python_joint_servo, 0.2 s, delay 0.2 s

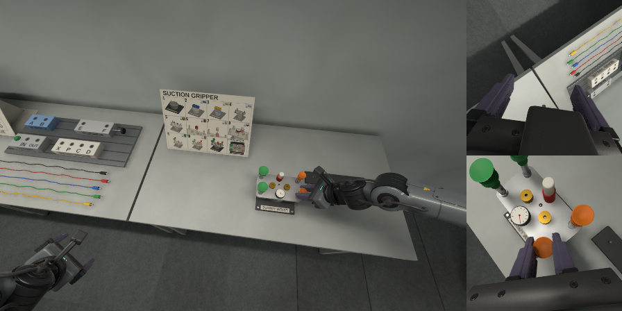R joints 68 84 -106 123 -27 -14 -107, 388 -322 152, 39 32 -86, 64 -77 0, 27. L joints 121 91 -139 139 -70 -41 -104, 348 423 242, 41 24 -88, 73 49 47, 94. Torso joints 534. Base. Camera 224 -15 850, 47 -11 -87, -22 -98 0
right.servo_j([1.191, 1.472, -1.850, 2.139, -0.463, -0.252, -1.872])
right.gripper.move(0.027)
left.servo_j([2.108, 1.581, -2.421, 2.421, -1.223, -0.713, -1.811])
left.gripper.move(0.094)
torso.move(0.534)
base.move(0.000, 0.000, 0.000)

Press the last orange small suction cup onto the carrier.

right.servo_j([1.199, 1.471, -1.840, 2.142, -0.493, -0.257, -1.857])
right.gripper.move(0.040)
left.servo_j([2.109, 1.580, -2.420, 2.422, -1.225, -0.711, -1.809])
